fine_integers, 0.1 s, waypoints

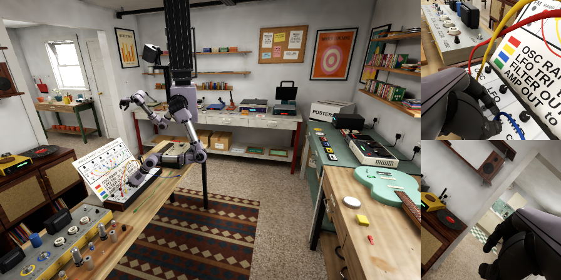R 562 -394 1258, 44 -21 -87, 83 -27 49, 7, tips 15 31 124, 22 62 125, 5 44 74, -11 40 66, -27 38 60. L 383 294 906, 37 -53 -77, -63 -75 21, 0, tips 15 -35 125, 21 -58 126, 5 -44 74, -11 -40 66, -27 -38 60. Base. Camera -25 1498 1678, -10 -92 -38, -99 12 -3
56195,-39416,125819,21736,15587,3414,666,1516,3119,12420,2179,6210,12547,500,4359,7426,-1127,3974,6609,-2710,3792,5974,38314,29375,90619,24891,-8044,7575,24,1501,-3541,12457,2136,-5767,12576,500,-4363,7428,-1134,-4037,6565,-2702,-3751,5956,0,0,0

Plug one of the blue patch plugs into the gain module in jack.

56176,-39393,125748,21808,15540,3487,732,1508,3102,12422,2177,6232,12529,500,4394,7401,-1152,3960,6621,-2741,3785,5982,38330,29405,90565,24922,-8055,7539,0,1503,-3824,12448,2153,-5496,12559,500,-4365,7440,-1161,-4076,6498,-2749,-3720,5960,-21,6,3
